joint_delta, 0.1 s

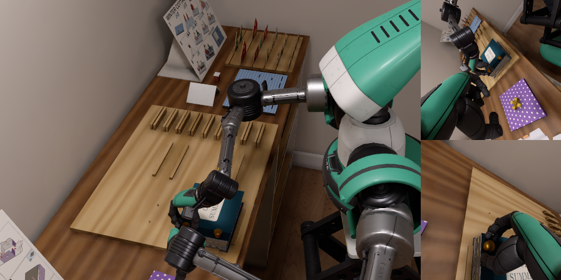R joints 88 10 -95 95 47 -104 118, 481 34 877, 0 -2 -100, 83 -56 1, 28, tips 14 26 124, 23 67 125, 6 69 126, -10 41 59, -21 39 54. L joints 78 80 -60 103 124 -80 -86, 454 300 1019, 29 -7 -96, 22 98 0, 18, tips 17 -23 107, 17 -70 108, 6 -44 74, -10 -40 66, -21 -39 59. Torso joints 239. Base. Camera 349 1049 1923, 5 -80 -60, -100 -7 0

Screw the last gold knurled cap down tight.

R531566473579483617366501t501500501i500501501m500500500r500500502l500500502 L503500502501500498503499t500500500i501500500m500500500r500500499l500500499 T498 B500500500
